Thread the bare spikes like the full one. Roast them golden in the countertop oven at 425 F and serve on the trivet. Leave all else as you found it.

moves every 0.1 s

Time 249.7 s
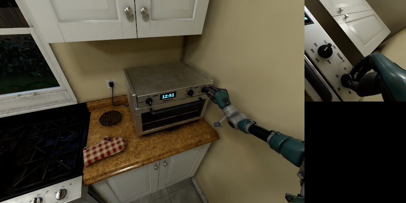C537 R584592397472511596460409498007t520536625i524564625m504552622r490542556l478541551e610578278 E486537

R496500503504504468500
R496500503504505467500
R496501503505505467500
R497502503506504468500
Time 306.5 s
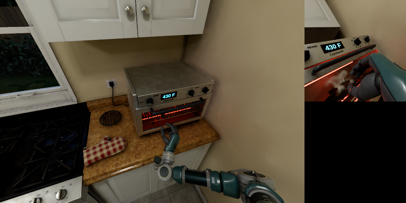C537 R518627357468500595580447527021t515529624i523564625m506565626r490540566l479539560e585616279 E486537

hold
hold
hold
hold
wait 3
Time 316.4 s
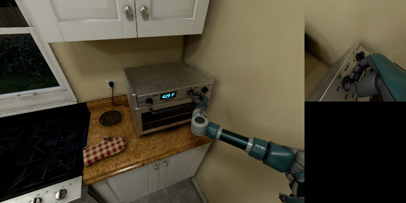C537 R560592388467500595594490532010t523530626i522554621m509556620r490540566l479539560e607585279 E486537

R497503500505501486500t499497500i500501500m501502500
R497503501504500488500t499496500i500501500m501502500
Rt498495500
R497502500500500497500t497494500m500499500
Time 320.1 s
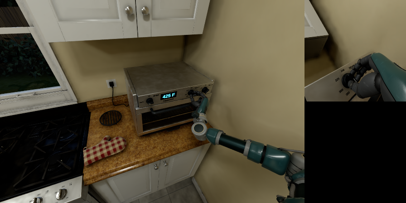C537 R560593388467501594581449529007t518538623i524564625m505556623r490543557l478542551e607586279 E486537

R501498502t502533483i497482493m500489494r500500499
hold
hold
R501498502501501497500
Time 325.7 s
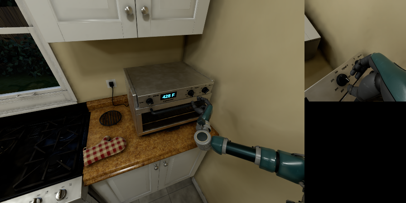C537 R560596374468500595587460529021t515529625i524565625m506564625r490541565l479539559e611582273 E486537

R471523467502500496500e494516502
R463527476502499496500r500500501
R458529483502499496500r500500501
R457530485501500496500
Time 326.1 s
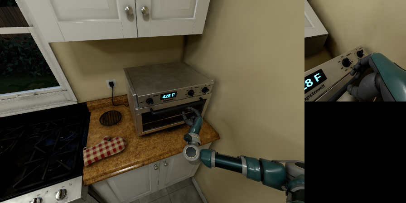C537 R545607365468500595584455529021t515529625i524565625m506564625r490540566l479539559e606592275 E486537

R457530485501500496500
R458529485502500496500
R459529485502500497500e471532507
R460529486502500497500
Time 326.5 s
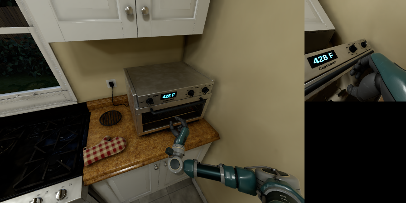C537 R530619360468500595582450528021t515529625i524565625m506564625r490540566l479539559e595608278 E486537

R464525488501499497500
R471520489501499497500
R482512492
R492505496500500499500
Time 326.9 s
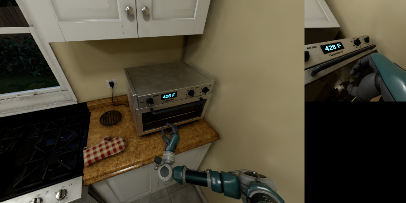C537 R519627356468500595580447527021t515529625i524565625m506564625r490540566l479539559e585616278 E486537

hold
R499499499
hold
hold
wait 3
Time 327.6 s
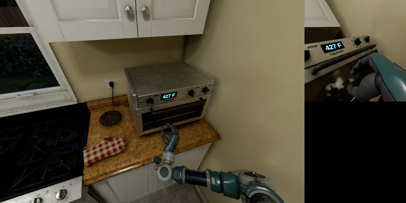C537 R518628357468500595580447528021t515529625i524565625m506564625r490540566l479539559e585617278 E486537

hold
hold
hold
hold
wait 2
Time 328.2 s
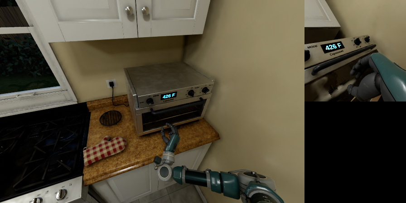C537 R518628357468500595580447528021t515529625i524565625m506564625r490540566l479539559e585617278 E486537

hold
hold
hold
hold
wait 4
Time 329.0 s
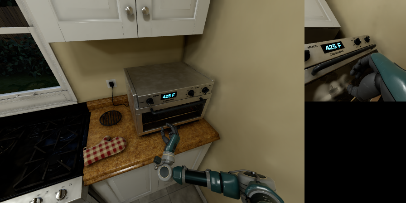C537 R518628357468500595580447528021t515529625i524565625m506564625r490540566l479539559e585617278 E486537

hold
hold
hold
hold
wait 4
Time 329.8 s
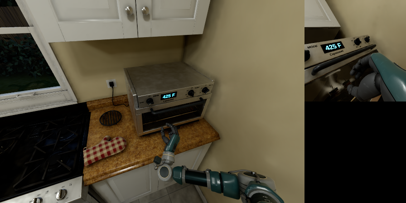C537 R518628357468500595580447528021t515529625i524565625m506564625r490540566l479539559e585617278 E486537

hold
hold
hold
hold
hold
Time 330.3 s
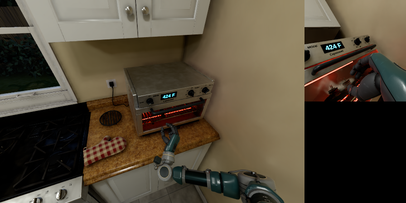C537 R518628357468500595580447528021t515529625i524565625m506564625r490540566l479539559e585617278 E486537

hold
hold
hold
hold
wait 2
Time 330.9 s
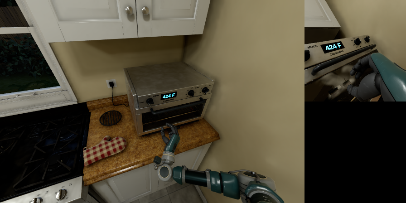C537 R518628357468500595580447528021t515529625i524565625m506564625r490540566l479539559e585617278 E486537

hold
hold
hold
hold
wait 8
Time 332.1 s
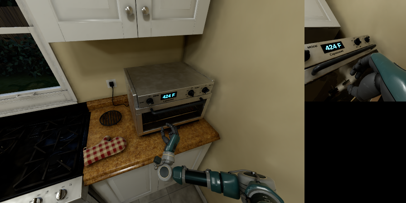C537 R518628357468500595580447528021t515529625i524565625m506564625r490540566l479539559e585617278 E486537

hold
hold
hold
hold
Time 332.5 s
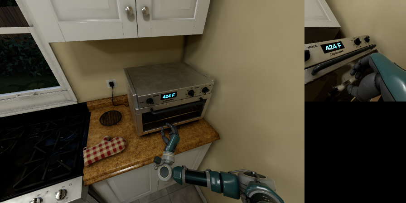C537 R518628357468500595580447528021t515529625i524565625m506564625r490540566l479539559e585617278 E486537

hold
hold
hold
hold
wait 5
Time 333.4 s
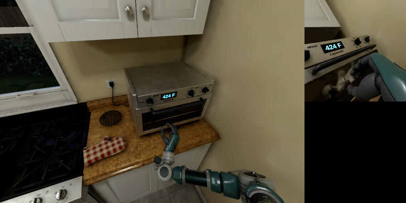C537 R518628357468500595580447528021t515529625i524565625m506564625r490540566l479539559e585617278 E486537

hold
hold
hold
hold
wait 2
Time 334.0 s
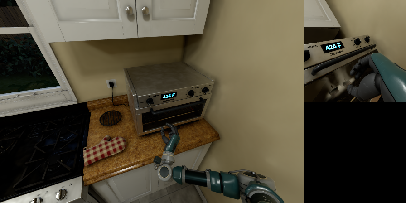C537 R518628357468500595580447528021t515529625i524565625m506564625r490540566l479539559e585617278 E486537

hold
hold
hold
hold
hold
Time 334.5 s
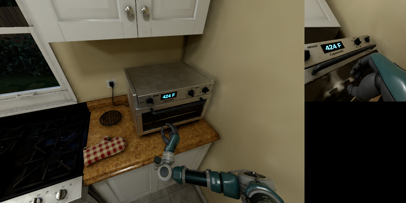C537 R518628357468500595580447528021t515529625i524565625m506564625r490540566l479539559e585617278 E486537

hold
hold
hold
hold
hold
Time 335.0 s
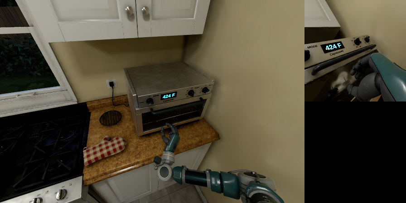C537 R518628357468500595580447528021t515529625i524565625m506564625r490540566l479539559e585617278 E486537

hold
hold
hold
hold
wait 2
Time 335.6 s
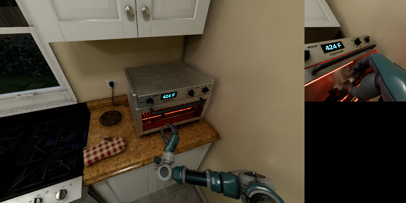C537 R518628357468500595580447528021t515529625i524565625m506564625r490540566l479539559e585617278 E486537

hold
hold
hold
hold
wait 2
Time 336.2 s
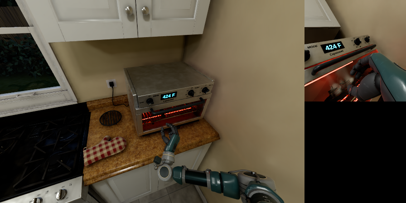C537 R518628357468500595580447528021t515529625i524565625m506564625r490540566l479539559e585617278 E486537

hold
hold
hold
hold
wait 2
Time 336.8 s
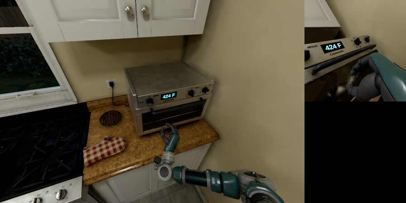C537 R518628357468500595580447528021t515529625i524565625m506564625r490540566l479539559e585617278 E486537

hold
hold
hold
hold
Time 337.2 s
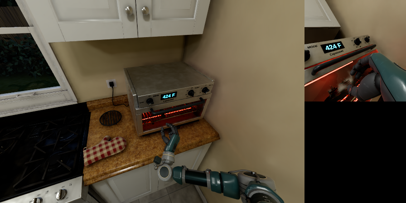C537 R518628357468500595580447528021t515529625i524565625m506564625r490540566l479539559e585617278 E486537

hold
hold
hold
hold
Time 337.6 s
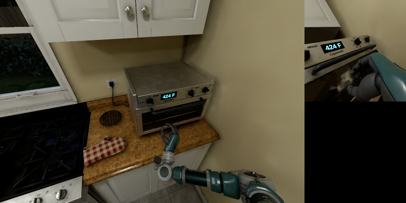C537 R518628357468500595580447528021t515529625i524565625m506564625r490540566l479539559e585617278 E486537

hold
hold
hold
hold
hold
